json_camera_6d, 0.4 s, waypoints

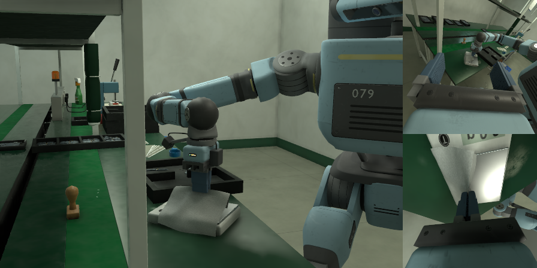R 0 124 983, -1 98 18, 41 -16 90, 2. L 354 -95 630, -89 -1 45, 43 -31 85, 94. Camera 391, 0 -98 -18
{"right": {"position": [0.000, 0.124, 0.983], "rotation": [-0.912, -0.081, 0.403, 0.411, -0.162, 0.897], "gripper": 0.002}, "left": {"position": [0.354, -0.095, 0.630], "rotation": [-0.125, -0.952, -0.280, 0.431, -0.306, 0.849], "gripper": 0.094}}

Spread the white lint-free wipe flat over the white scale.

{"right": {"position": [0.016, 0.144, 1.024], "rotation": [-0.908, -0.081, 0.411, 0.418, -0.164, 0.893], "gripper": 0.000}, "left": {"position": [0.354, -0.095, 0.630], "rotation": [-0.125, -0.952, -0.280, 0.430, -0.306, 0.849], "gripper": 0.094}}
